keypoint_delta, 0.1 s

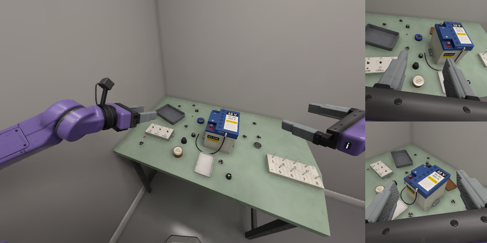R 334 218 265, -34 31 89, 87 -26 42, 94. L -131 269 352, 56 43 71, 80 -5 -60, 58. Base. Camera 665, 0 66 75, 100 0 0

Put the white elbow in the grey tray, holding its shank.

R500500500500500499500500499 L574531516485507513490504498
